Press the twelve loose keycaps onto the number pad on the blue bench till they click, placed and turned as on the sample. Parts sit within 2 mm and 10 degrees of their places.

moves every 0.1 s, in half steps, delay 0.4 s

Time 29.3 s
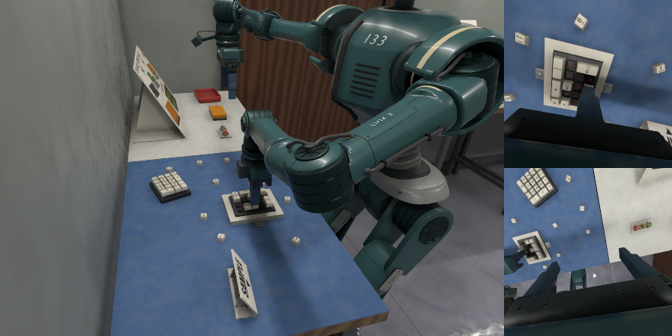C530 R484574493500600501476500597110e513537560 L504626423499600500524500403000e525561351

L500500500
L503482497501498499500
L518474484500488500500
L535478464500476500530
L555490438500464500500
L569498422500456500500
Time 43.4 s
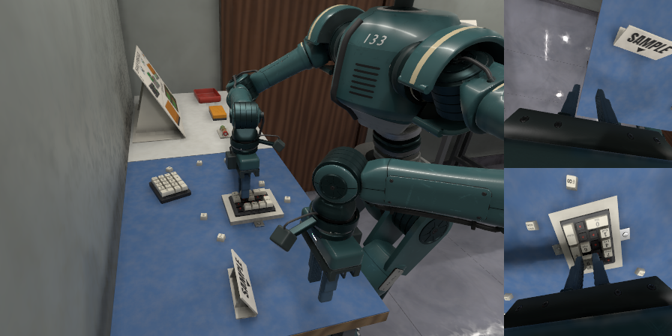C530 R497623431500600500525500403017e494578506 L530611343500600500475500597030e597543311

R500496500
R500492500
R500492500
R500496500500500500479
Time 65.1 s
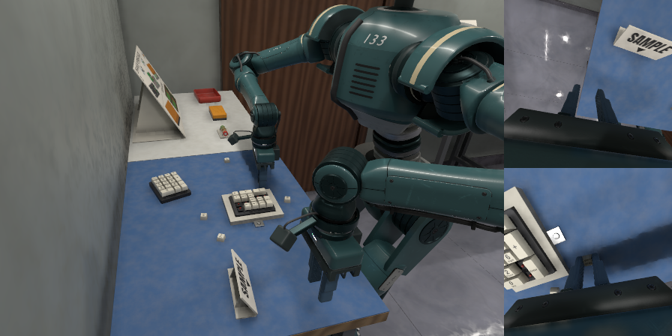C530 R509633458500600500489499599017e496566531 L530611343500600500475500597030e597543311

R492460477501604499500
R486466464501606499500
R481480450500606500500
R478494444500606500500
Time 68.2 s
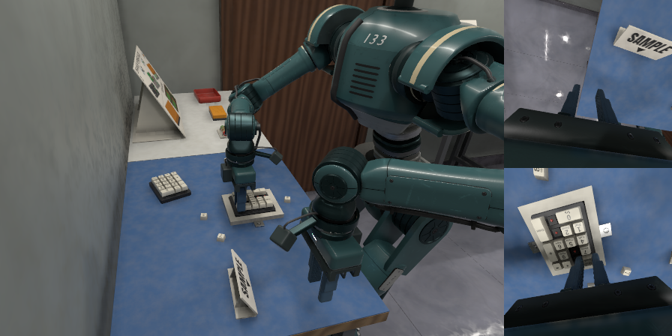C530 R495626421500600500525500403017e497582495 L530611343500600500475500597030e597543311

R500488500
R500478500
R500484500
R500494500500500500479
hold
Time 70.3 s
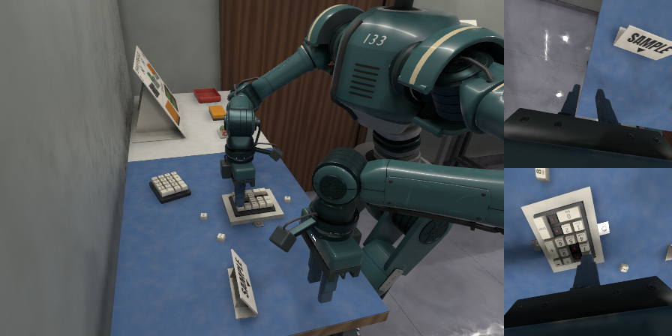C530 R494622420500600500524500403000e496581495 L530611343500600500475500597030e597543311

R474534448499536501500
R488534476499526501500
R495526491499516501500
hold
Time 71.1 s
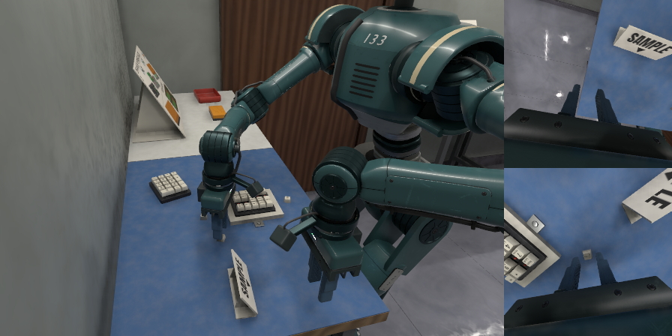C530 R484628399500600500479500402030e500578472 L530611343500600500475500597030e597543311

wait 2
R501512501
R501522501
R501524501
R500520500500500500494
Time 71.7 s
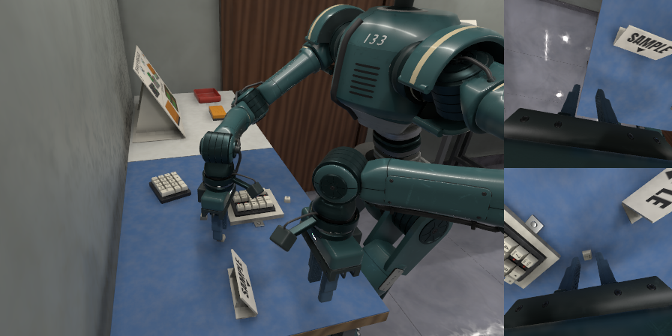C530 R484628399500600500479500402030e500579472 L530611343500600500475500597030e597543311

R500512500
hold
R500504497
R500504497500500500489
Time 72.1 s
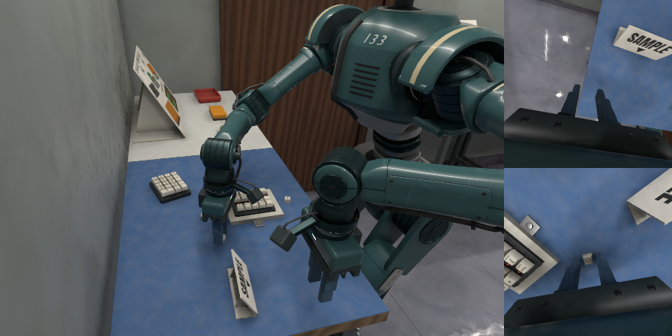C530 R484632399500600500479500402030e501580473 L530611343500600500475500597030e597543311

hold
hold
hold
R500502500500496500494
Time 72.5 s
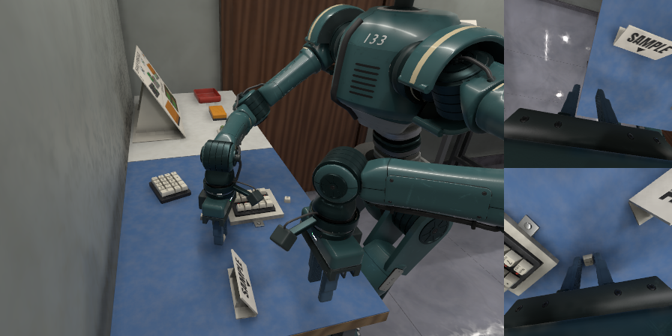C530 R484633399500600500479500402020e501580472 L530611343500600500475500597030e597543311

R500492500500476500500
R499478501500452500500
R501462507500426500500
R505456517500410500500
R510462531500404500500
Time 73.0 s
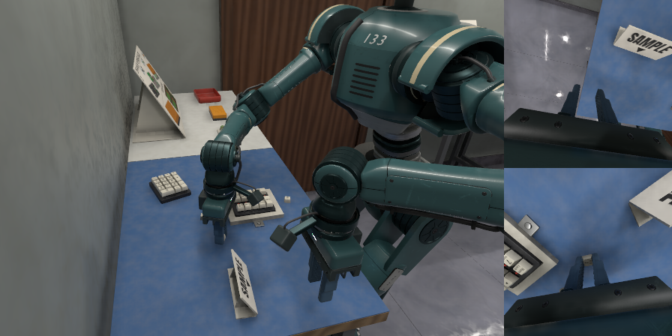C530 R485633399500600500482501402017e501580472 L530611343500600500475500597030e597543311

R515470543501402499500e476486547
R519480553501402499500e480492554
R520490560501402499500
R519496562500400500500
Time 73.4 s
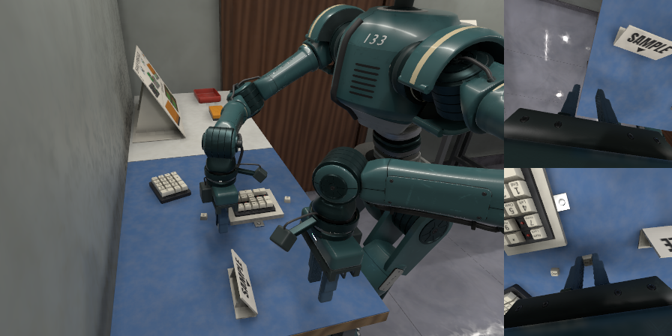C530 R485625401500600500539500408017e497575475 L530611343500600500475500597030e597543311

R520498560501402499500
R519500553501414499500
R515500543501430499500
R510500531500450500500
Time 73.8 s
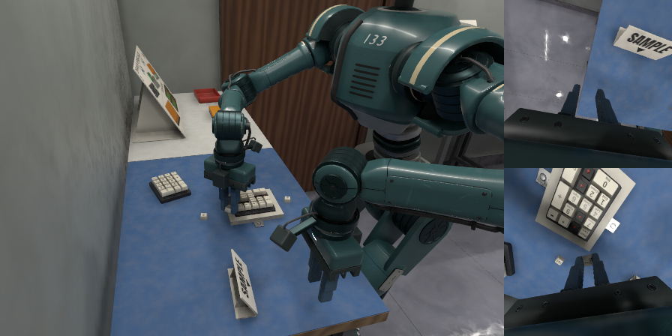C530 R489621413500600500591500458017e492572487 L530611343500600500475500597030e597543311

R506500519500470500500
R503500509501486499500
hold
hold
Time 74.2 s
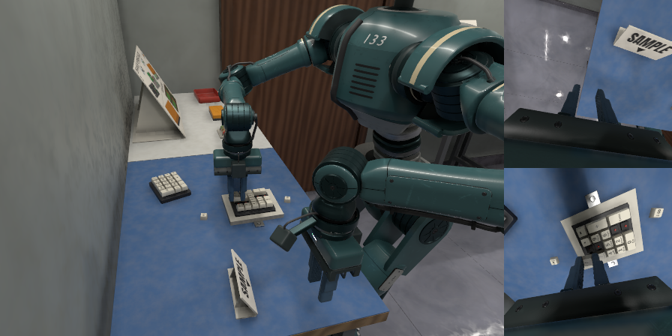C530 R493621423500600500599500512017e489569498 L530611343500600500475500597030e597543311

hold
hold
hold
hold
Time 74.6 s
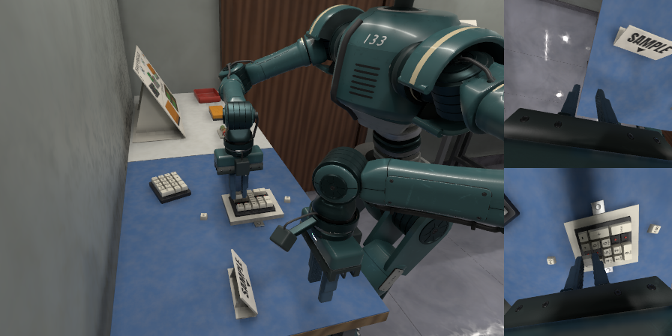C530 R493621426500600501597500526017e489568500 L530611343500600500475500597030e597543311

R501512499
R501522499
R500524500
R500518500497502500500
R500510500
R500504500500500500510
R500502500501500501504
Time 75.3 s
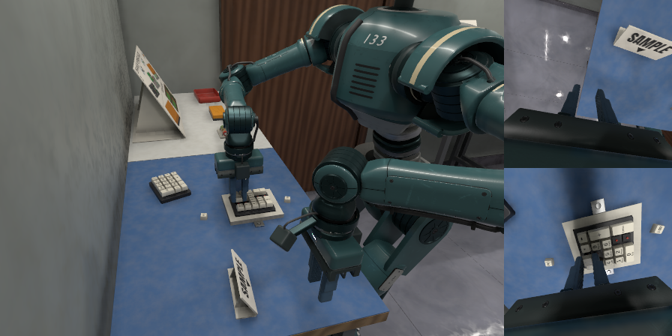C530 R494624425500600501597500526017e489569500 L530611343500600500475500597030e597543311

R500500500500500500500
hold
R500498500
R500490500
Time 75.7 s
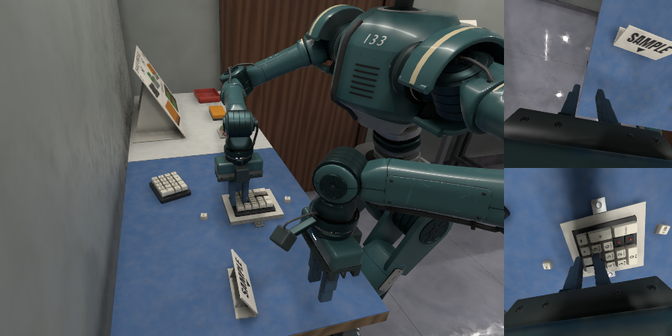C530 R494626425500600500597500525024e490570501 L530611343500600500475500597030e597543311

R500480500
R500484500
R500492500500500500479
hold
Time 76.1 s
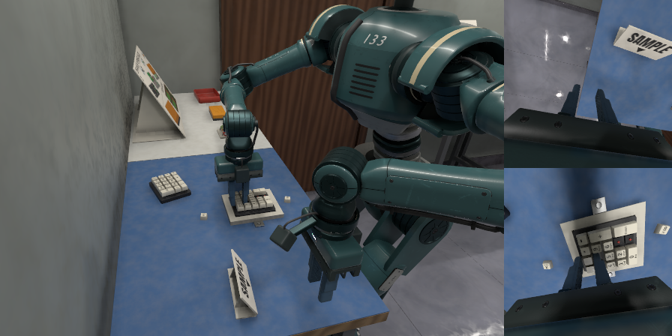C530 R494626425500600500597500525021e490570501 L530611343500600500475500597030e597543311

hold
hold
hold
hold
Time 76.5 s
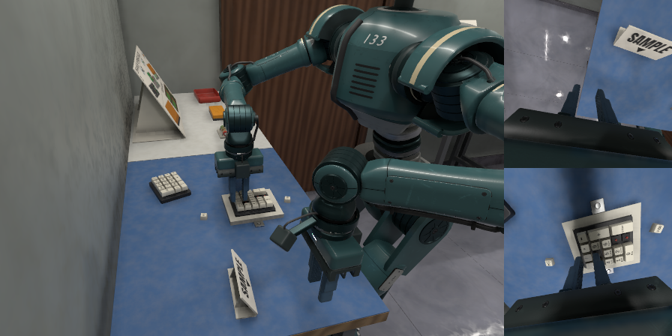C530 R494623425500600500597500525019e489569501 L530611343500600500475500597030e597543311

R500502500
R500508500
R500516500
R500518500
R500520500
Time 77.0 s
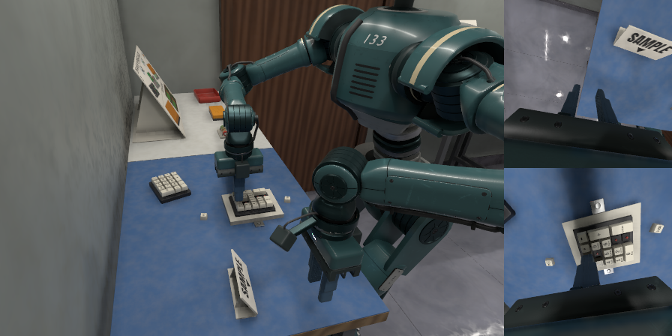C530 R494623425500600500597500525000e489569501 L530611343500600500475500597030e597543311

R500522500
hold
hold
R500500500
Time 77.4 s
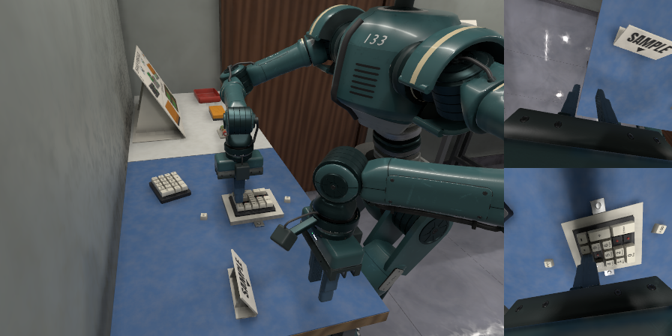C530 R494624425500600500597500525000e490570501 L530611343500600500475500597030e597543311

R498482504500502500500
R495474527500518500500
R491478555500538500530
R485492590500558500500
R480498614500570500500
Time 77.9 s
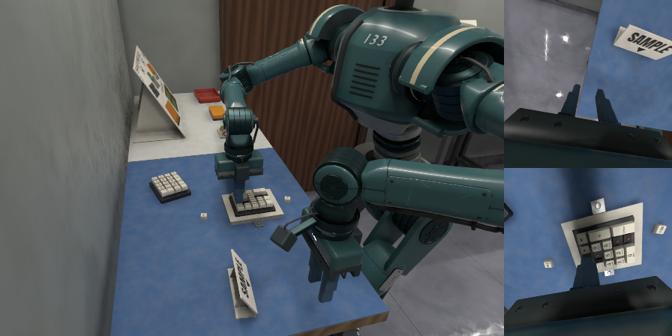C530 R494624426500600500597500525000e490570501 L530611343500600500475500597030e597543311

R477500625500576497500
R478500627500576497500
R478500627501576499500
R477500625503576500500
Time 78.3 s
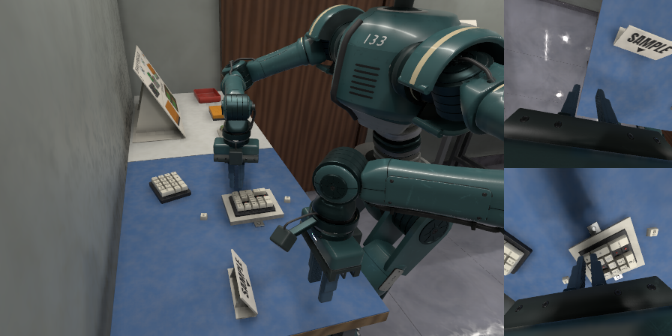C530 R491620440500600500600500492016e490569512 L530611343500600500475500597030e597543311

R477502625501576501500
R479506621500574500500
R484522594501566499500
R489538565501554499500
